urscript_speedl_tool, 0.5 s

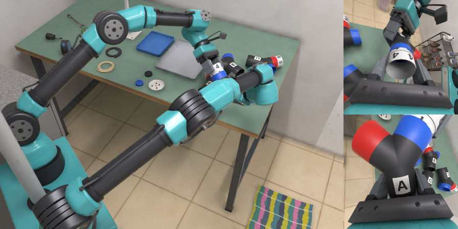R 242 962 1025, -46 58 67, 41 -54 74, 61. L 166 900 1097, 46 54 -70, -64 -35 -68, 59. Camera 1109, -1 73 68, 100 1 0

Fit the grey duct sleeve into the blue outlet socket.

speedl(in_tool([0.000, 0.001, -0.001, -0.01, 0.01, 0.02]), a=5) # right
rq_move(115) # right
speedl(in_tool([0.000, -0.001, 0.028, 0.00, 0.00, 0.00]), a=5) # left
rq_move(121) # left
